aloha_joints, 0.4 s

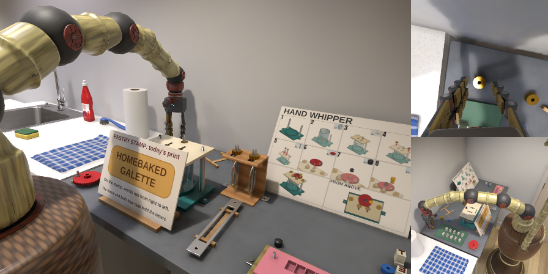R joints -17 63 11 41 0 64 4, 815 243 51, -1 -1 -100, 24 -97 0, 50. Torso joints 339. Base. Camera -62 -515 448, 78 53 -33, 57 -82 3
[-0.300, 1.108, 0.195, 0.723, -0.004, 1.120, 0.063, 0.38, 0.339, 0.000, 0.000, 0.000]

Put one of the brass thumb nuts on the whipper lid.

[-0.299, 1.133, 0.205, 0.716, 0.002, 1.085, 0.103, 0.08, 0.339, 0.000, 0.000, 0.000]
